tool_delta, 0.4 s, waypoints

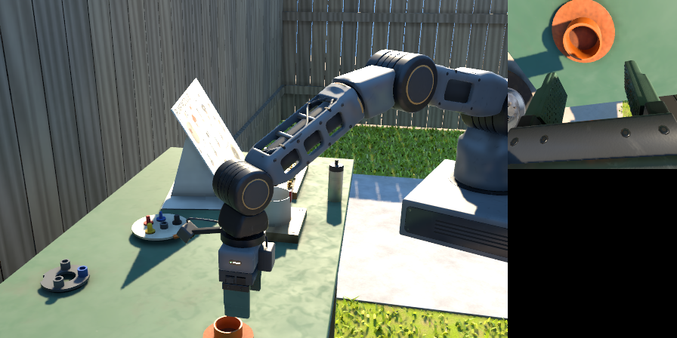R -18 480 732, 0 100 0, 23 0 97, 68. Base. Camera 561, 0 34 94, 100 0 0

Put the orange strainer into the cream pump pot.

R504487507501500500500 B500500500
